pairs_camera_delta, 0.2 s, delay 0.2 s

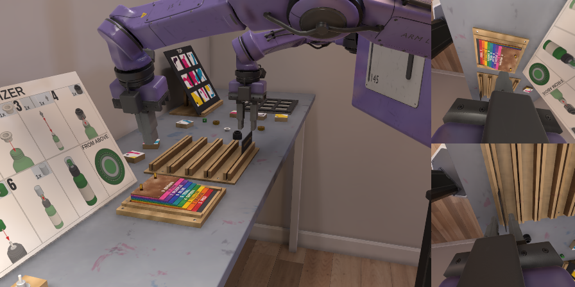R 88 -52 1155, 1 95 32, -95 -9 30, 25. L -128 -15 815, 10 82 57, -95 -9 30, 0. Base. Camera 1273, -1 -95 -32

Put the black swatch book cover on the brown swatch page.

R: position x=+0 y=+18 z=+6 rotation rx=+0.1 ry=+0.0 rz=+0.0 | L: position x=+0 y=+0 z=+0 rotation rx=+0.0 ry=+0.0 rz=+0.0 | base forward=+0 left=+0 turn_left=+0.0
